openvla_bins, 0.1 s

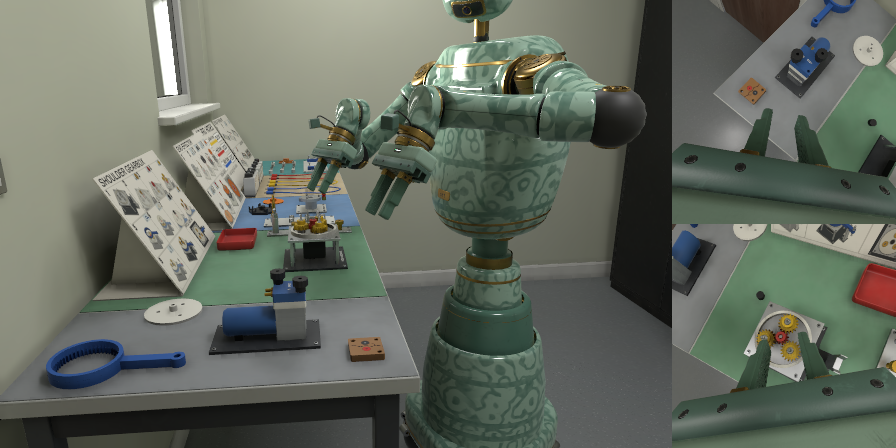R -45 -93 1277, -42 90 -13, -64 -20 74, 36. L 77 -26 912, -46 89 -6, -53 -22 82, 30. Base. Camera 1268, -3 -96 -28

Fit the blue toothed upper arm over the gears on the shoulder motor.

128 128 128 128 128 128 82 128 128 128 128 128 128 69 129 130 129
